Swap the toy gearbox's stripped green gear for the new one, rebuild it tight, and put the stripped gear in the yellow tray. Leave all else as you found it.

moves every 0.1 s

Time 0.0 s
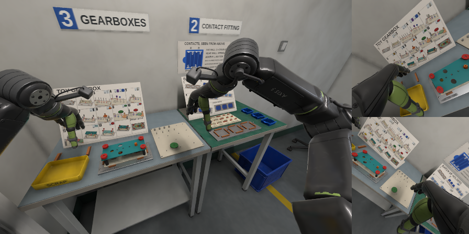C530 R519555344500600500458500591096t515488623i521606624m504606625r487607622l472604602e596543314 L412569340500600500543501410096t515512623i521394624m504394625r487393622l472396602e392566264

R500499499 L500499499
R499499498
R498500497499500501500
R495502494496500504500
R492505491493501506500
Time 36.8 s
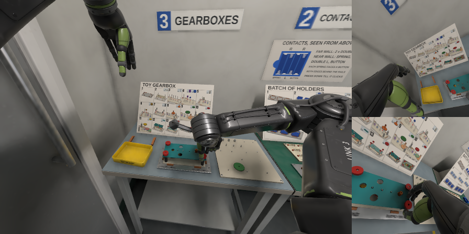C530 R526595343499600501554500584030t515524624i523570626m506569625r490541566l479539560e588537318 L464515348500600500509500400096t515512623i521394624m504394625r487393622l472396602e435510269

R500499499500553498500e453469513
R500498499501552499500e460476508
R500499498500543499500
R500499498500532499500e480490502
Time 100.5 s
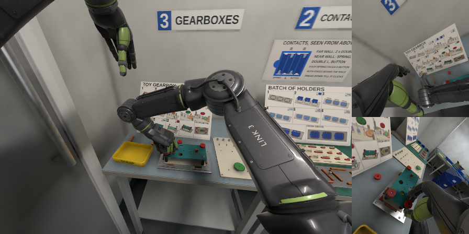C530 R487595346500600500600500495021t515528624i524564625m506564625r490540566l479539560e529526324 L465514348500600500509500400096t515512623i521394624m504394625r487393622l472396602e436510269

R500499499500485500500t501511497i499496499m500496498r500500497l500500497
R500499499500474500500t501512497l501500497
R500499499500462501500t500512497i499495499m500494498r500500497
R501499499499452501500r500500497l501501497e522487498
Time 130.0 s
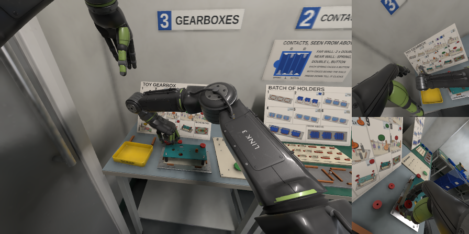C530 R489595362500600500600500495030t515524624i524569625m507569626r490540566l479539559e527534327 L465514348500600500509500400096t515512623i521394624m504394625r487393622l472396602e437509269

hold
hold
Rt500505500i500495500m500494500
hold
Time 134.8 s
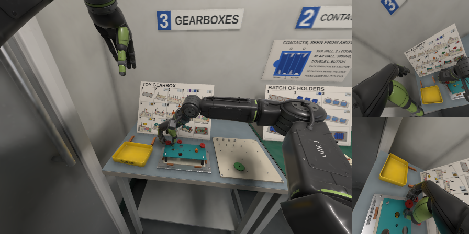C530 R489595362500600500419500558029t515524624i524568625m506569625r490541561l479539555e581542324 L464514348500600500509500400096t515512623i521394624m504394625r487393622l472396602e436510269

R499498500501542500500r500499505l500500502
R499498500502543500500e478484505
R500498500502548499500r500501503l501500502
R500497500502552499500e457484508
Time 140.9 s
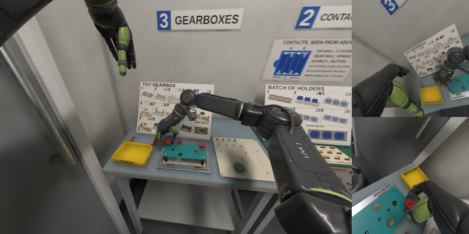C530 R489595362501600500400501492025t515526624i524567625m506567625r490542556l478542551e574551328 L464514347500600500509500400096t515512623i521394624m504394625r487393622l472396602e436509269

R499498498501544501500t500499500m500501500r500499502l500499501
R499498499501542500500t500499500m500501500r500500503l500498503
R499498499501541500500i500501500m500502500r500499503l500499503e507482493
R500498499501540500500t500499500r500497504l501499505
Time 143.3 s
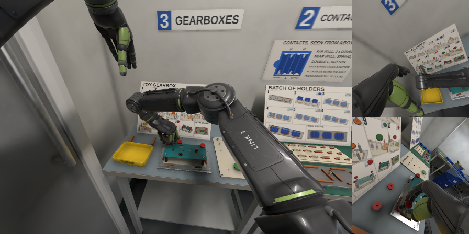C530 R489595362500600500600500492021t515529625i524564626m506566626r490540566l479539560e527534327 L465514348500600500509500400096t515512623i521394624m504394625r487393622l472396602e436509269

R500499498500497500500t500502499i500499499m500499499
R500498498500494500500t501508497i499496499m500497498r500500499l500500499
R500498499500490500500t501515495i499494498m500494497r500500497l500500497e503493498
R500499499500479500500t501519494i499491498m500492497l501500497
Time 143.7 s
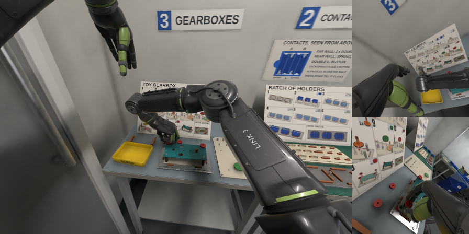C530 R489596362500600500600500505018t516531624i524563625m506565625r490540564l479539558e528532326 L465514347500600500509500400096t515512623i521394624m504394625r487393622l472396602e436510268

R501499498499468500500m500492497r500500497
R501499498499458500500t500516495r500500497l501501497
R501499499499452500500e531485498
R502499499499449501500t500517495r500500497l500500498
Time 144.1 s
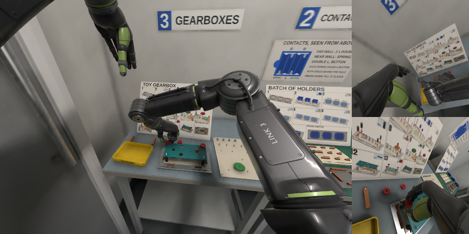C530 R489595362500600500582500557017t516531624i524562625m507564625r490540561l479540555e538526326 L465514347500600500509500400096t515512623i521394624m504394625r487393622l472396602e436510269

R502500499499449501500r500500497l500500498e542491498
R502501499499449500500
R502501499498449500500
R501501499498449500500t499518494r500501498l500501499e549509496
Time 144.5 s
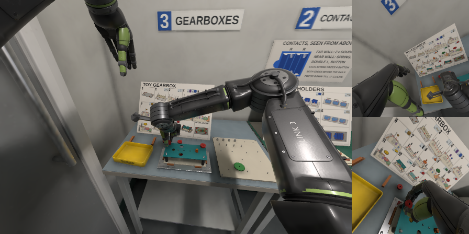C530 R489595362500600500510500600017t516531624i524562625m507564624r490540558l479540553e557525326 L464514348500600500509500400096t515512623i521394624m504394625r487393622l472396602e436510269

R501502499499449500500
R501502499499450500500e544516494
R501503499498452501500t499517494r499501499l500501499
R501503499498456501500
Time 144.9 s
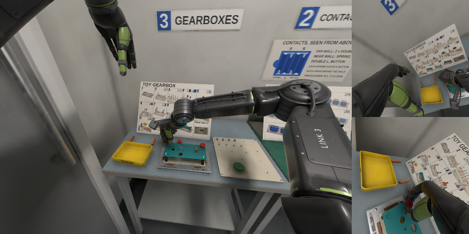C530 R489594362500600500441500580016t516532624i524562625m507564624r490541557l478541551e575531323 L464514348500600500509500400096t515512623i521394624m504394625r487393622l472396602e436509269

R501503499498461501500e519516498
R500503499498463500500r500502499
R500503499499462500500e506528506
R499502499499461501500e503539509
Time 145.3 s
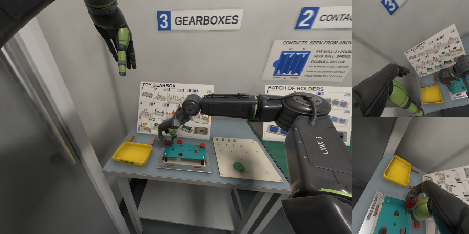C530 R489594362501600501410500543016t515531624i524561625m506564624r490543556l478542551e580539324 L464514348500600500509500400096t515512623i521394624m504394625r487393622l472396602e436510269

R499502499498460501500e494543512
R500502499498456500500
R500501500498451500500
R499501500498449500500
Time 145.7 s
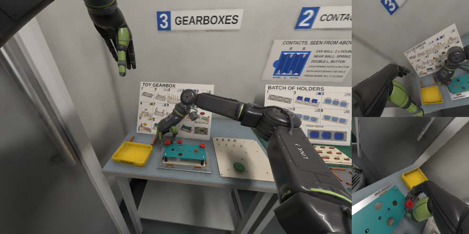C530 R489595362501600501405501470016t516531624i524561625m506564624r490543556l478542551e574552329 L464514348500600500510500400096t515512623i521394624m504394625r487393622l472396602e435510269

R499500500498448501500
R499500500498448501500m500494499e447504511
R499500500498455500500
R498499499499474500500
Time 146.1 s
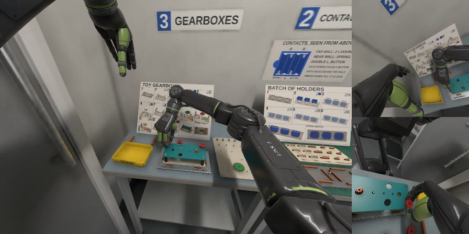C530 R489595362499600500441500419017t516531624i524562625m507564625r490543556l478542551e553554333 L464515348500600500509500400096t515512623i521394624m504394625r487393622l472396602e435510269

hold
hold
hold
hold
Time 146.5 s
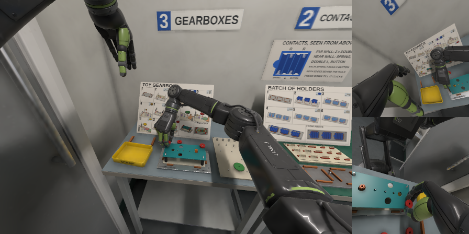C530 R489595362499600500447500415017t516531624i524562625m507564625r490543556l478542551e551554333 L464515347500600500509500400096t515512623i521394624m504394625r487393622l472396602e435510269

R498500498500506499500t499511497i499495498m500495498e505498499
R498500498500516499500t500503500i500499500m500499500
R498501498500532499500t500499500i500502500m500502500
R498501498501547500500t500497499i500504500m500504500e547498492
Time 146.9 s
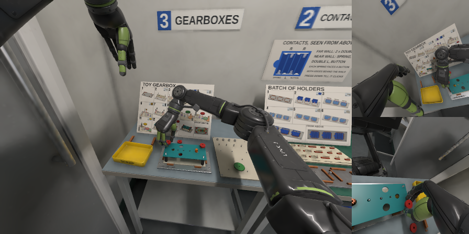C530 R489595362501600500428501431020t516529625i525562625m507565625r490543556l478542551e559554333 L464514347500600500509500400096t515512623i521394624m504394625r487393622l472396602e436510269

R499501498501553500500t500497499i500505500m500505500
R500499497501553500500m500503500
R499498498501549500500e533484486
R499498499501544501500i500503500r500499502l500499501
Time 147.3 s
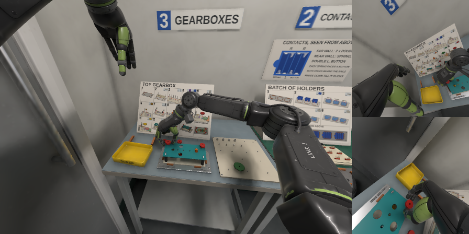C530 R489595362501600500400501508027t516526624i525567625m507569625r490543556l478541551e577549327 L464514347500600500509500400096t515512623i521394624m504394625r487393622l472396602e436510269

R499498499501541500500t500499501i499502500r500497503l501497503
R500499499501541500500t500498501r500498506l501498505e507483493
R500498500501540500500r500499504
R500498499501541500500l500500503e495489500
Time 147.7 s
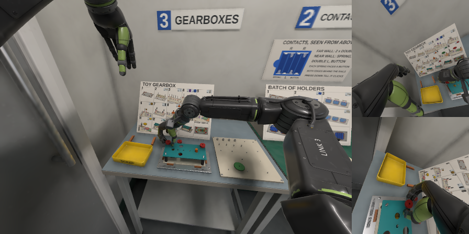C530 R489594362500600500422500563029t515525624i524569625m507569625r490541561l479539556e581542324 L464514348500600500509500400096t515512623i521394624m504394625r487393622l472396602e436509269

R499498499501544500500r500500502e487495505
R499498500502546500500l500500502
R499498500502550499500r500500502
R500498500502554499500r500500502l500500502e457485510
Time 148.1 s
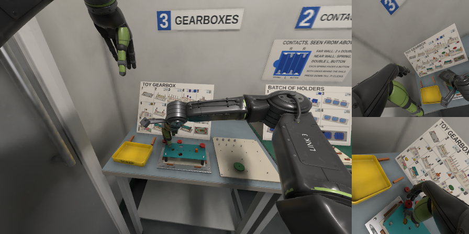C530 R489595362499600500482500598030t515524624i524569625m507569625r490541563l478539558e572539327 L464514348500600500509500400096t515512623i521394624m504394625r487393622l472396602e436510269

R500497500502555499500r500500502
R499497500501555499500r500500502
R499498498501555499500e447495505
R500499498501556498500e446487498
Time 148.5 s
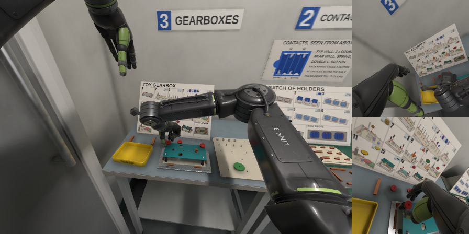C530 R489595362499600500551500586030t515524624i524569625m507569625r490540565l478539559e551535330 L464514348500600500509500400096t515512623i521394624m504394625r487393622l472396602e436510269

R500498498500556498500e447484493
R499498497500555499500e451491492
R499498498501555500500e458502494
R499500498501551500500
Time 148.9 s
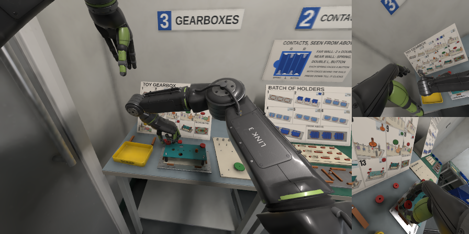C530 R489595362499600500598500519030t515524624i524569625m507569625r490540566l478539559e532531327 L465514348500600500509500400096t515512623i521394624m504394625r487393622l472396602e436510269

R499500498501531499500
hold
R500498499500501500500
hold
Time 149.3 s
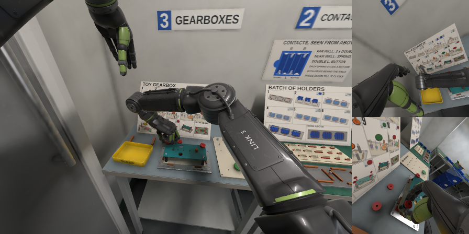C530 R489595362500600500600500491030t515524624i524569625m507569625r490540566l478539559e527534327 L465514347500600500509500400096t515512623i521394624m504394625r487393622l472396602e436509269

hold
Rt500505500i500496500m499496500
R499500499500499500500
R500499499500498500500t499505500i500496500m500496500
R500499498500497500500t499504500i500496500m500496500
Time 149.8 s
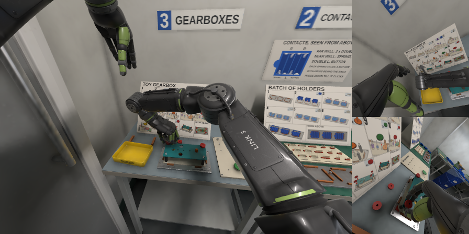C530 R489595362500600500600500493022t515529625i524565625m506565625r490540566l478539559e527534327 L465514348500600500509500400096t515512623i521394624m504394625r487393622l472396602e437509269

R500499498500495500500t500503499i500499500m500499500
R500499499500490500500t501511497i499497499m500496499r500500498l501500498
R500499499500479500500t501517494i499494498m500494497r500500497
R501499499500468500500t501517495i499493498m500493497l501501497e516486499
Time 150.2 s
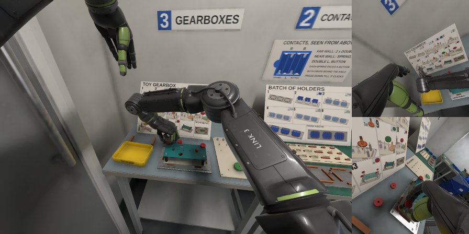C530 R489595362500600500600500505019t516530624i523564625m506564625r490540565l479539558e530532327 L465514348500600500509500400096t515512623i521394624m504394625r487393622l472396602e437509269

R501499499499458500500t500517495i499491498m500491497r500500497
R501499499499452500500r500500497l501501498
R501500499499450501500t500515495i499493498m500493497l500500498e537488498
R501500499499449501500t500518494m500493497r500500497l500500498
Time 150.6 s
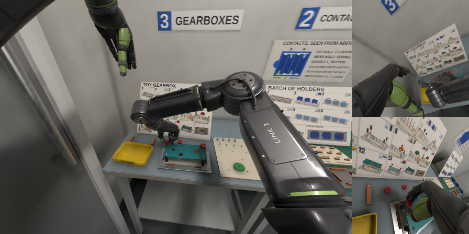C530 R489595362500600500570500572017t516531624i523562625m506563625r490540561l479540555e543526327 L464514348500600500510500400096t515512623i521394624m504394625r487393622l472396602e436510269

R501501499498449500500l500500498
R501501499498449500500r500501497l500501498e547503497
R501502499499450501500l500501498
R500502499498450501500
